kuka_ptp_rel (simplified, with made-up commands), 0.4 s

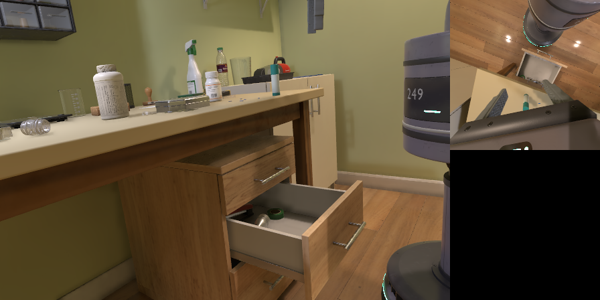R joints 52 10 115 -16 60 -57, 271 -309 636, 4 -5 -100, 19 98 -4, 89. Torso joints 27. Camera 646 620 504, -7 -97 -21, -99 10 -11

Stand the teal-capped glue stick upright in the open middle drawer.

PTP_REL {A1 -1.99, A2 1.30, A3 1.41, A4 3.30, A5 -9.77, A6 18.37}
GRIP(74.0)
